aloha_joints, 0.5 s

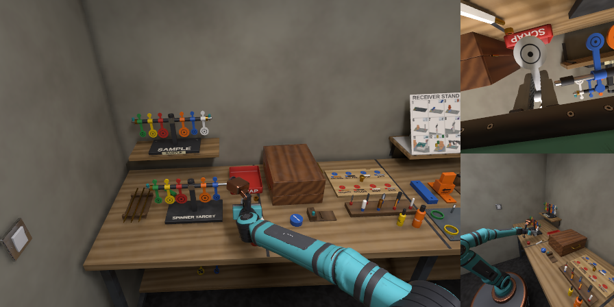R joints -7 -23 134 -91 35 103, 581 -60 126, 84 -46 -29, 49 87 1, 12. Base. Camera -215 454 939, 74 -42 -52, -51 -86 -4
[-0.128, -0.405, 2.340, -1.580, 0.603, 1.797, 0.10, 0.000, 0.000, 0.000]

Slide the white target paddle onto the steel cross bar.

[-0.028, -0.270, 2.355, -2.240, 0.717, 2.394, 0.00, 0.000, 0.000, 0.000]
